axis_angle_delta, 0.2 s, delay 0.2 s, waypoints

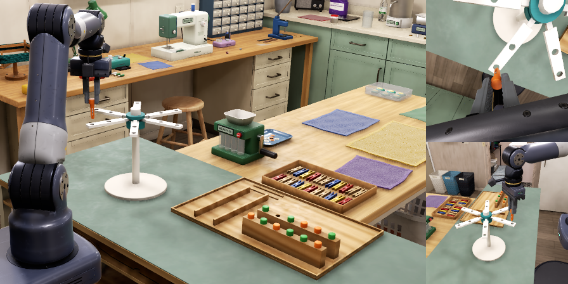R 442 290 317, 0 0 -100, 63 -77 0, 17. Base. Camera -689 -1161 869, 71 61 -35, 66 -75 4

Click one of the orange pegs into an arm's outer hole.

position: -0.1 0.3 -0.6; rotation: 0.81 0.56 0.17 0.2; gripper: 0.8
base: 0.0 0.0 0.0
